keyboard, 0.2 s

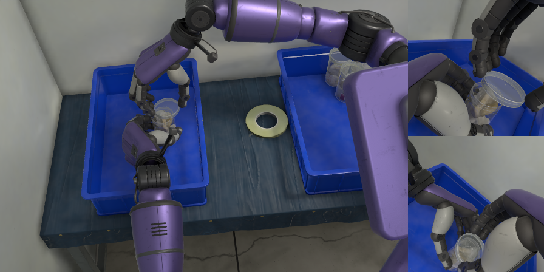R -188 1068 975, 4 100 -3, -98 3 -20, 74, tips 27 29 218, 37 130 219, 7 130 220, -22 124 213, -49 128 191. L -208 1190 987, 40 54 74, 88 0 -48, 67, tips 27 -33 218, 37 -126 219, 7 -127 219, -21 -122 213, -48 -125 191. Camera 2017, -5 78 62, 100 6 0

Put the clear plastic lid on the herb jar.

R> a13 f11 w4 x15 L> x14
